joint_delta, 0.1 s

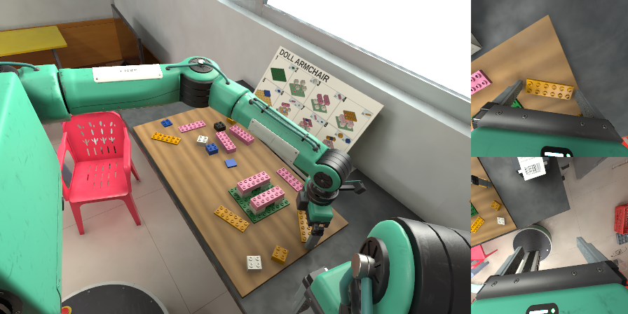R joints 114 69 -90 122 -71 104 -125, 443 -335 268, 0 0 -100, 0 -100 0, 110. L joints 88 3 -100 65 92 -80 36, 667 -63 25, 1 0 -100, -44 -90 -1, 110. Torso joints 605. Base. Camera 288 -346 642, 34 64 -69, 92 -39 8

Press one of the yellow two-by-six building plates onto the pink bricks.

R499500500500500500500500 L499499500500500500500460 B500500500
